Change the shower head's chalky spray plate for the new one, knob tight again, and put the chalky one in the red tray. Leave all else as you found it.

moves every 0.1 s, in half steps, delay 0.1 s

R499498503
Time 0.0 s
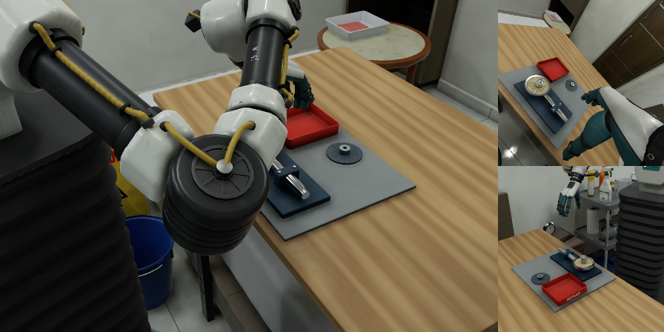C537 R511615441500600500570500572096t515488623i521606624m504606625r487607622l472604602e492581346

hold
Ri501500500r500489501l500498501
Ri502500500m501500500r500458494l502476507
Ri502500500m502500500r502437467l506446496
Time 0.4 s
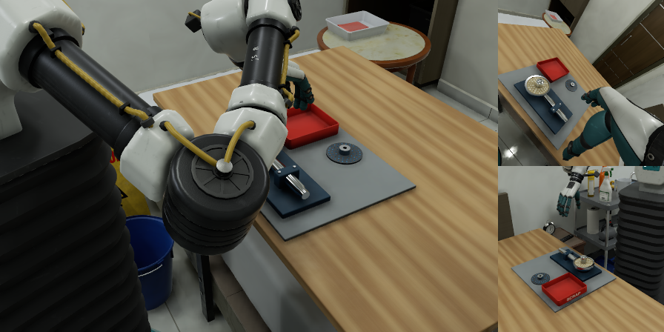C537 R511615441500600500570500572096t515488623i522605624m504606625r487600622l472602603e492581345

Rm502500500r503449447l507439468
Rr502476456l505461455
Rr501496479l501489465
Rl500501484
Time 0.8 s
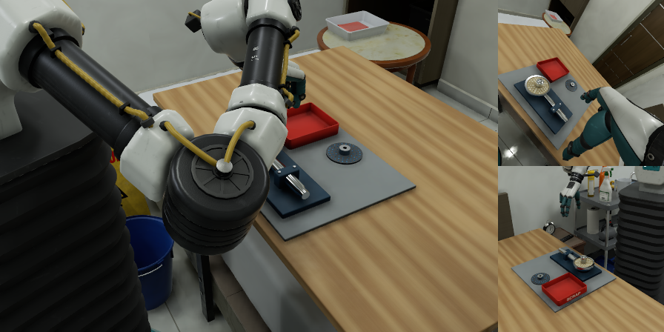C537 R511615441500600500570500572096t515488623i523606624m506606625r490539572l479538570e492581345

Rr500500498l500501494
Rr500501496l501500497 B499501505
B497504519
Rr500500498 B493507536
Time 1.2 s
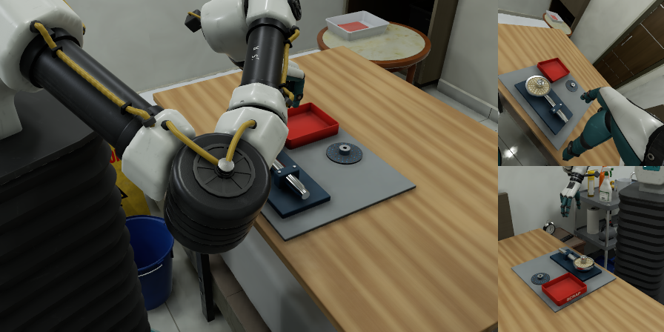C537 R511615442500600500569500573096t515488623i523606624m506606625r490540567l479539560e492581346

Rr500500499 B490510550
B489512559
B489512563
B489511560
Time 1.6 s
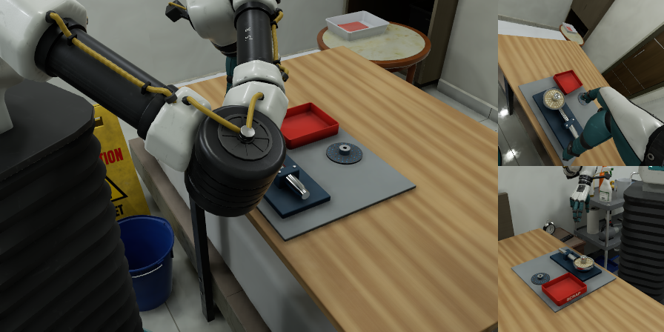C537 R499615460500600500556500583096t515488623i523606624m506606625r490540566l479539560e496582360

B490510551
B493508538
B496504521
hold
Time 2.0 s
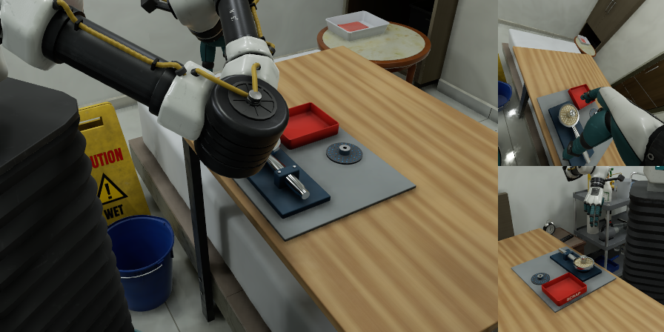C537 R487614474500600500544500590096t515488623i523606624m506606625r490540566l479539560e498581376

hold
R499498503
hold
hold
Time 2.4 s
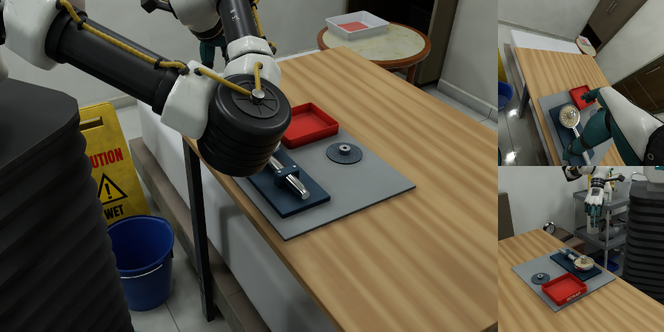C537 R488615474500600500544500590096t515488623i523606624m506606625r490540566l479539560e499581377

hold
hold
hold
hold
R499504517509512516500t500511501i500485501m500488500
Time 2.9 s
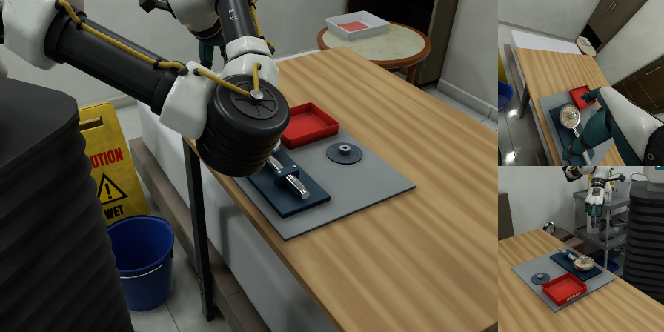C537 R487615474500600500544500590096t515488623i523606624m506606625r490540566l479539560e499581377

R503510535518526536500
R510516551530544560500t500513501i501487500m500488500
R519516561538556574500t500512500i501489500m500488500
R528514562542566585500t500512500i500489500m500488500
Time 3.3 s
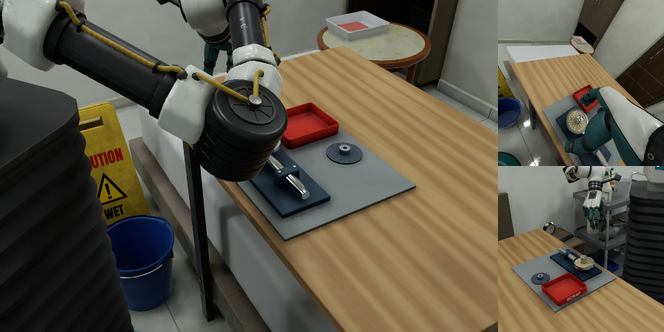C537 R487617480479597513558501581078t515499624i523590625m506594625r490540566l479539560e497583377

R533508557541570590500t500512500i500495500m500488500
R534504548542570592500t500504500i500496500m500495500
R532502542540568594500t500504500m500496500
R529498533539566595500i500497500l500500499
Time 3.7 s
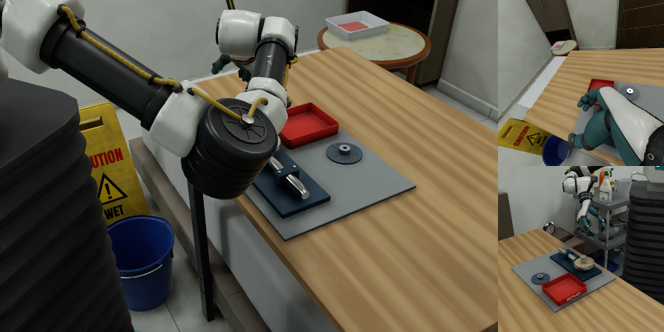C537 R493618494445561557582527551054t515512624i524581625m506581625r490540566l479539560e494589374

R525496526537562597500t500512499i499493500m500493499r500501498l500500498
R519496519538558599500t500503500i500498500m500498500r500501500l500500499
R514496517537554604500t500499500i500502500m500501500
R508494512537550604500t500495500r500500501l500500501
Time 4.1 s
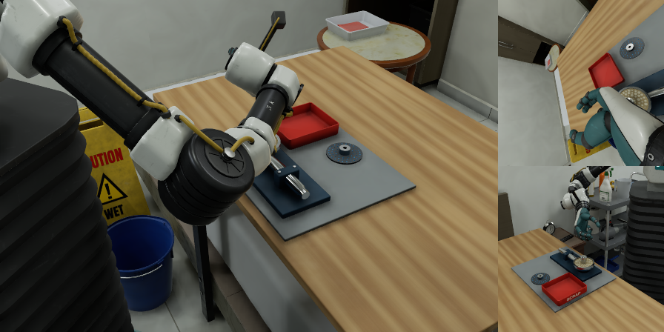C537 R499615500456503590565570530041t515519624i523576626m506576625r490540565l479539559e485599373

R501492510537546604500i500502500
R497492511539542603500
R494488513540538600500
R494486513541534596500
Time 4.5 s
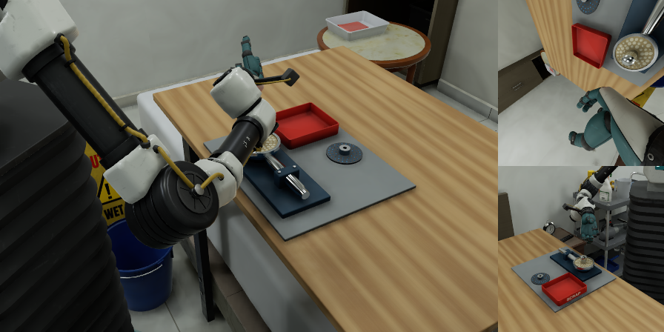C537 R502613502495464593521591536049t515515624i524579626m506579625r490541566l479539559e473611375

R494482513543530589500
R498476513542528579500
R503474510540524567500
R518476498529522543500e476518518
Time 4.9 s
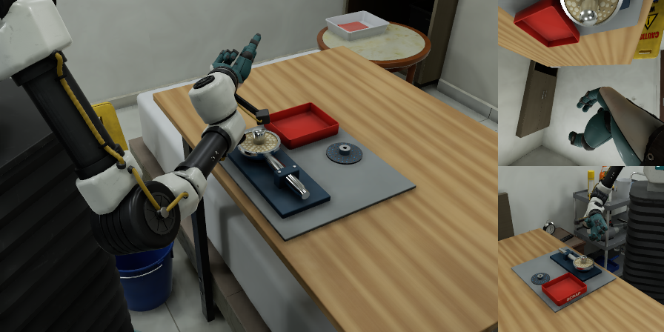C537 R504610504550452572473570566050t515515624i524579626m506579625r490540566l479539560e459621381

R532484488518520524500e495504506
R540486481510520512500e493506504
R540490481509520508500e475512512
R538488482506520506500e475512514
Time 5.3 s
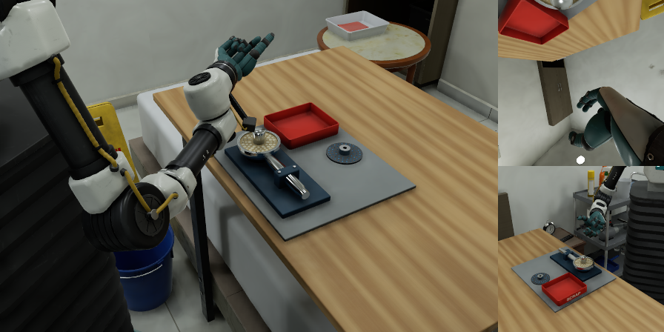C537 R510607501570455556470552580050t515515624i524579626m506579625r490540566l479539560e455624384

R534488483507520510500
R526492490519522527500
R515496495531522545500
R509498501543526556500
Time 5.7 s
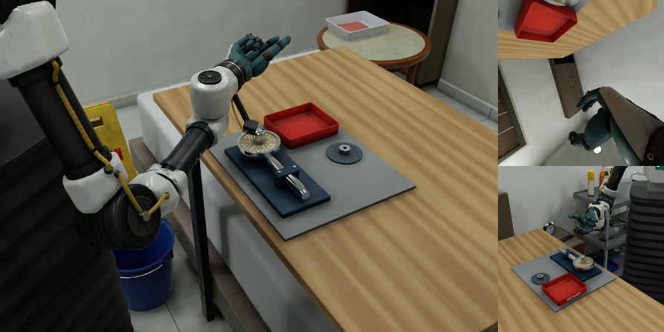C537 R518606497581459542477542588050t515515624i524579626m506579625r490540566l479539560e452626387

R507496502551530561500
R508498504561534567500
R511500503566538569500
R513508500568544569500
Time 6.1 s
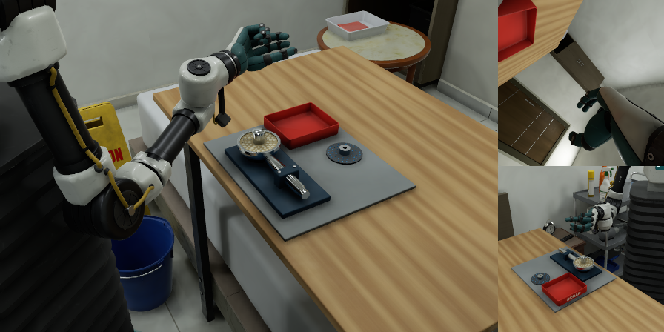C537 R521607496597483518483507598050t515515624i524579626m506579625r490540566l479539560e443629398

R512514498568548569500
R508524498566552567500
R506532498566556567500
R499542496565562565500
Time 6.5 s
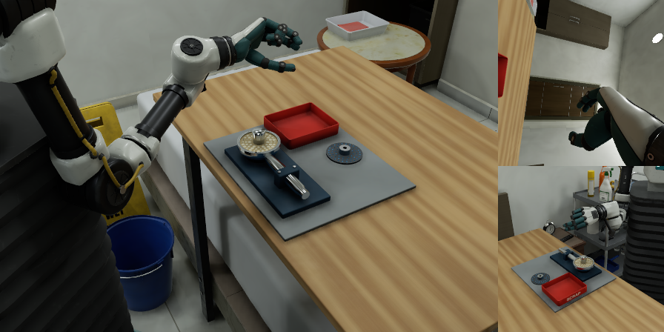C537 R524612494592536487529457586050t515515624i524579626m506579625r490540566l479539560e436630415

R492548494562566562500
R482552491559570559500
R475558489559574559500
R470560486555580554500
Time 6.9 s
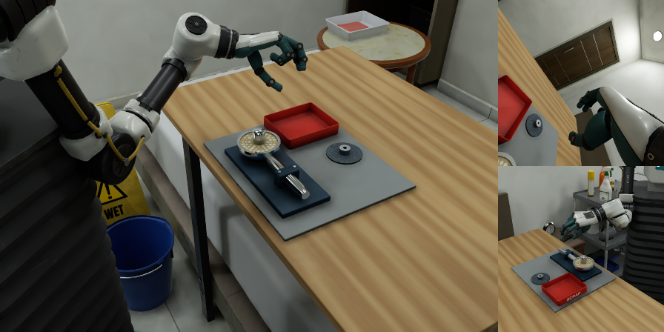C537 R522624493558579479579452539050t515515624i524579626m506579625r490540566l479539560e436626430

R465560484550584551500
R461556483542586545500
R462550481533582538500
R469536483521564527500
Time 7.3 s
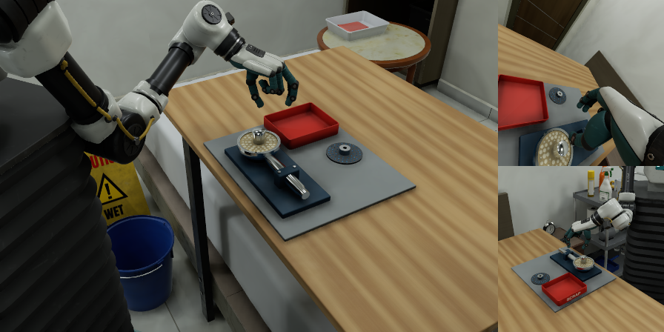C537 R514638490517598491595482474050t515515624i524579626m506579625r490540566l479539560e439622439

R479520486511542515500
R484508490505526509500
R490502495502514506500
R495500497501506504500
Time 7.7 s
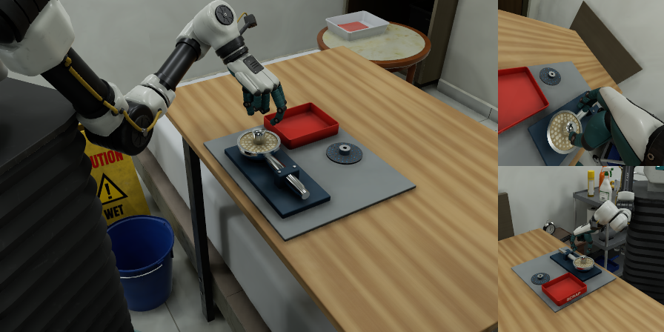C537 R509643488501600500581499442050t515515624i524579626m506579625r490540566l479539560e442620441

R497498499
hold
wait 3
R495494497
hold
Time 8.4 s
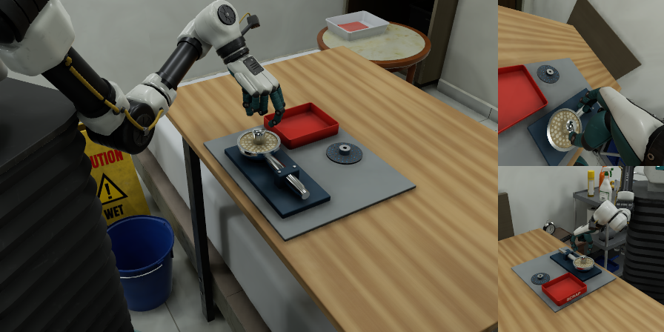C537 R508644488500600500580500440050t515515624i524579626m506579625r490540566l479539560e443619441

R496494499
hold
hold
hold
R491518499500504500500t500506500i500495500m500495500
